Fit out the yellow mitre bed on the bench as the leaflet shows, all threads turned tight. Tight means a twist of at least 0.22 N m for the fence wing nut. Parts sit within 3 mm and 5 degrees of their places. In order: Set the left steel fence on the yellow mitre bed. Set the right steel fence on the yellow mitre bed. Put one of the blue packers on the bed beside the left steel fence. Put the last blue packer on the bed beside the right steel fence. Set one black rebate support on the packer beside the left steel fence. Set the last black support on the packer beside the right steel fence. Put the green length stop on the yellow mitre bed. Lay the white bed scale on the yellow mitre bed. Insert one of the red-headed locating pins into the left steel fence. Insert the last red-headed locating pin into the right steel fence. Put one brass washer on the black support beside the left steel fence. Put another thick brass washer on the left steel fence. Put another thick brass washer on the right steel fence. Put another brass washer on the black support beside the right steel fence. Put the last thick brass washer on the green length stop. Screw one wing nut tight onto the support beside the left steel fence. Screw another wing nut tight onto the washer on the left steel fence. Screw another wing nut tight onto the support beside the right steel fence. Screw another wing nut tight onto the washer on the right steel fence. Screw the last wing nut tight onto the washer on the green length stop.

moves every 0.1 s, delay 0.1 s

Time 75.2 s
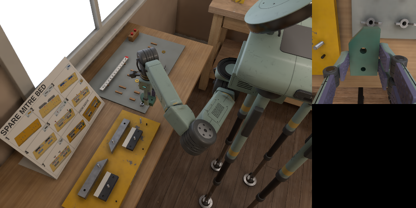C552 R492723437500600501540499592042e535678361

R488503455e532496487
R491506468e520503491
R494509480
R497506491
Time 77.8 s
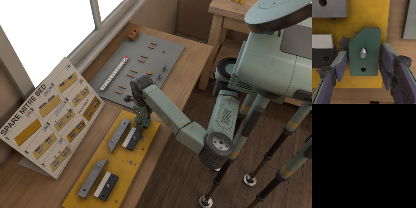C552 R487738418500600500540500592050e549685353

hold
R500489500
R499477503500499500500
R492473517500495500500
R484476531500490500500
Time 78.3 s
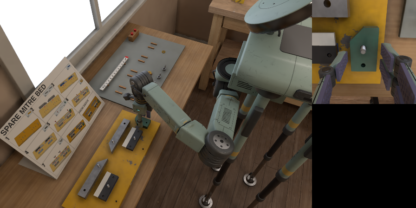C552 R487733419500600500540500592050e549683354

R478484542500483500500
R476493549500477500500
R476499549500473500500
R476500549500470500500
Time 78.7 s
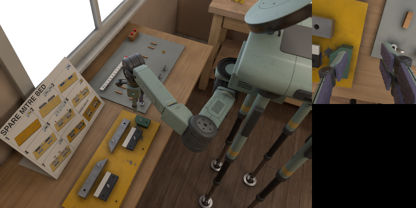C552 R478726436500600500516500599050e533673364

R475500550501468500500e459495537
R475500551501466501500e459504539
R474501551500466501500e463501542
R475501550500467501500e468496545
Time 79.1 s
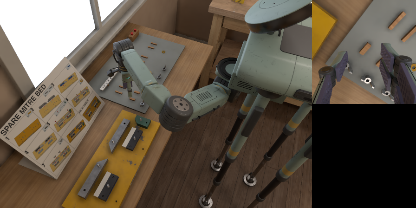C552 R468725458501600500469500595050e515669381

R475500551501467501500e468506545
R475501550501468501500e471509546
R475502548500472500500
R475503549500474501500
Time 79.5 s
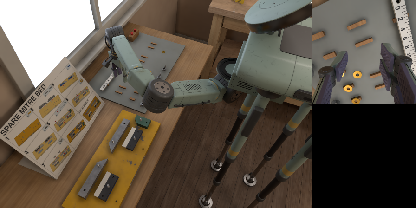C552 R457726480501600500428501569050e501671401

R478509545500479501500
R481515536500486501500
R487519523
R495519509501498501500
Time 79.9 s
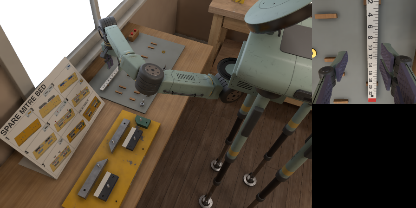C552 R448729499501600499410501544050e494672422

R498513502
R499505500
hold
hold
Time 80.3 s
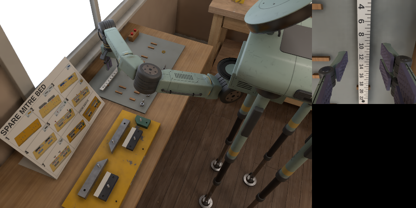C552 R446734502500600500409500542050e493675424

R500507499500501500484
R500514499
R500515500
R500511500
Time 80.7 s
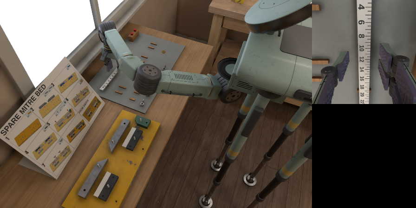C552 R446737501500600500410500543042e492676424

R501506500
hold
hold
hold
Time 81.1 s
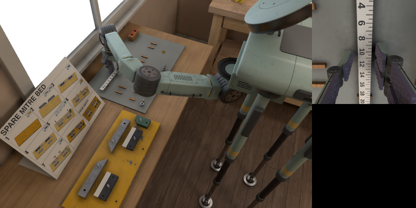C552 R446740502500600500410500543034e492678424

R499500500500500501466
hold
R500500500500500500500
hold
hold
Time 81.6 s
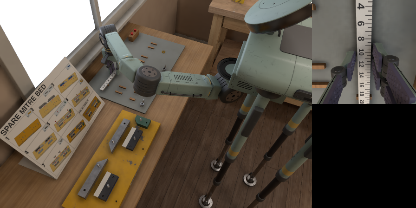C552 R446740502500600500410500543022e492677423

hold
hold
hold
hold
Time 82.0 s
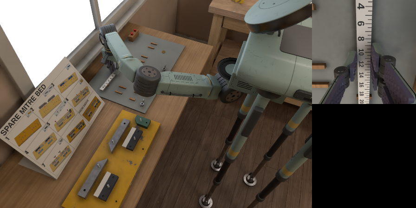C552 R446740502500600500410500543019e492677423

hold
R500489500
R501478498
R506470487
R513468474
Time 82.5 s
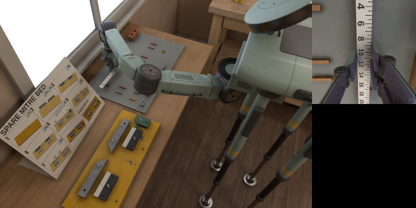C552 R447734501500600500410500543019e493675423

R519477462
R522490455
R523498451e520497451
R524499449e523499452
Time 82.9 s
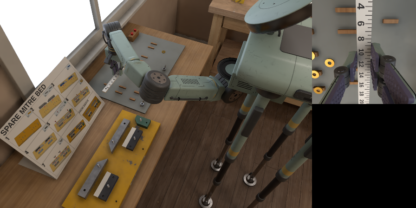C552 R455726484499600500410499543019e499668408

R523500449499499499500e526499455
R521500449
R519500447
R517500446
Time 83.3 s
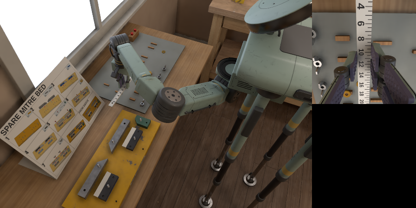C552 R464726461499600500409499542019e511668387

R515501445
R512500445
R509500446500499499500
R507500445
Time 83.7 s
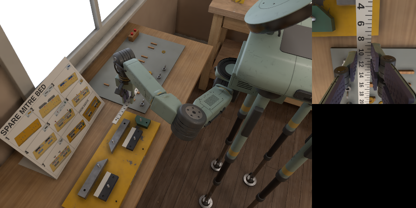C552 R470726438499600500409499542019e527669370

R506500444
R504500444e532510480
R503500445e529511483
R503500446
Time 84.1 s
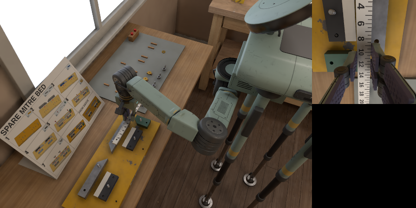C552 R472726413500600501409500541019e542673359

R503500446499499500500
R503500445
R503500445
R502500446
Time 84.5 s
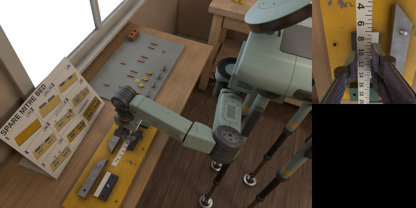C552 R474726389500600500409500540019e555676354

R502500445
R503503447
R503510455
R502517464
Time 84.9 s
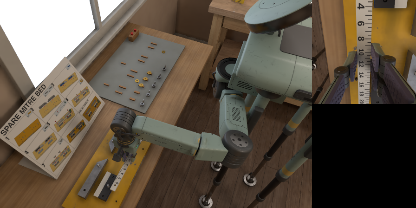C552 R475727366500600500409500540019e562679351

R500521478499499500500
R500520492
R500511500
R500503501
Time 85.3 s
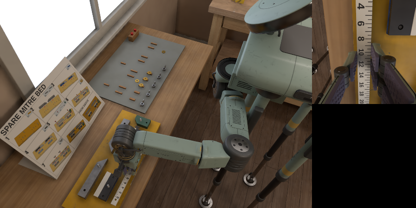C552 R475735358500600500408500540019e565683350

hold
hold
R500503500
R500506499
R500507500
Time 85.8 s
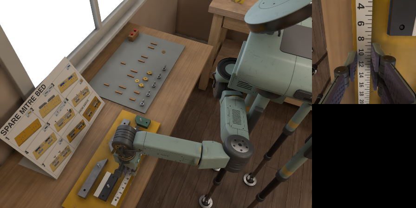C552 R475737358500600499408500540019e565684349

R500505500
R500505500
R500504500
R500503500
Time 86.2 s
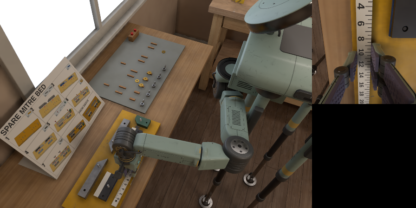C552 R475739358500600499408500540019e565685349

hold
hold
R500501500499501500510
hold
hold
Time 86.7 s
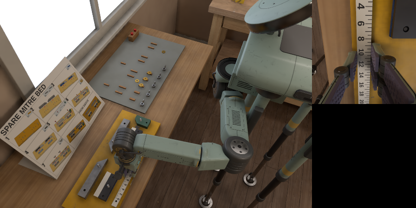C552 R475740358500600500408500540020e565686349

hold
hold
hold
R500492500
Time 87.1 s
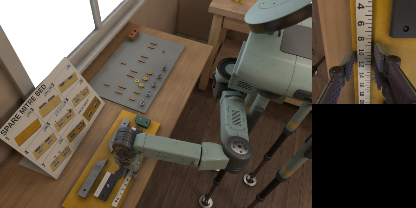C552 R475740358500600499409500541029e565685349

R500483500
R500475500e498491502
R500471500
R500475500
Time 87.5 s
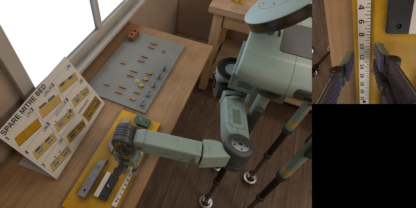C552 R475732358500600499409500541030e565683350

R500482500
R499491500
hold
hold
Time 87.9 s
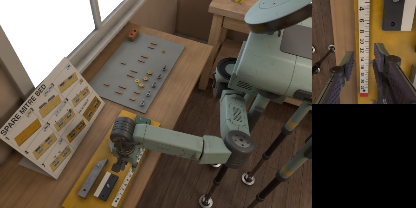C552 R475725358500600499409500541030e564679351

hold
B504499500
B516498500
B530497500
B537496500
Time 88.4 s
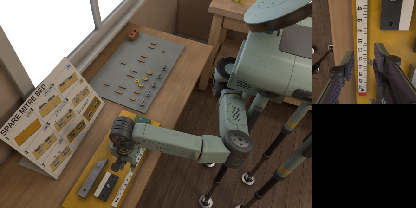C552 R473725359500600499409500540030e562679352

B532496500
B518498500
hold
hold
